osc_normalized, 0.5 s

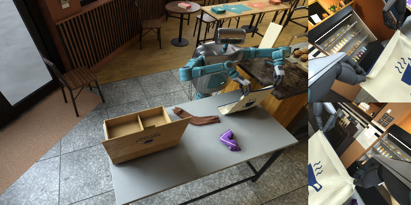R 530 -89 303, 31 14 -94, 85 40 34, 0, tips 13 37 125, 23 49 125, 5 54 126. L 531 176 303, 30 -14 -94, -85 40 -33, 0, tips 14 -38 125, 23 -48 125, 5 -50 126. Base. Camera 1227 -977 1162, -67 22 -70, 33 95 -2

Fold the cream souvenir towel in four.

[0.274, 0.003, -0.250, -0.031, 0.065, 0.001, 1.00, 0.000, 0.000, 0.000, 0.000, 0.000, 0.000, 0.000, 0.000, 0.000, 0.276, 0.000, -0.248, 0.025, 0.064, 0.003, 0.99, 0.000, 0.000, 0.000, 0.000, 0.000, 0.000, 0.000, 0.000, 0.000, 0.000, 0.000, 0.000]
